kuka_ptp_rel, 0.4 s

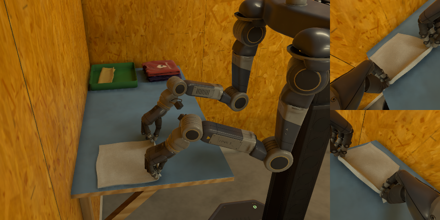R joints -4 8 -8 99 5 -70 4, 487 -99 836, -1 10 -99, 99 16 1, 0, tips 16 39 125, 22 53 126, 4 54 126, -13 47 122, -28 49 109. L joints -29 10 21 98 3 -70 -1, 492 94 836, -2 -10 -99, -98 19 0, 0, tips 13 -41 125, 22 -52 126, 3 -52 125, -13 -47 121, -28 -49 110. Torso joints 611. Base. Camera 580 924 1564, -12 -86 -50, -99 14 -1

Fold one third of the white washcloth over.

R: PTP_REL {A1 0.50, A2 -5.55, A3 0.30, A4 5.88, A5 0.32, A6 -0.85, A7 -1.30}
L: PTP_REL {A1 -2.48, A2 -6.55, A3 -1.83, A4 6.47, A5 -0.92, A6 0.15, A7 5.40}
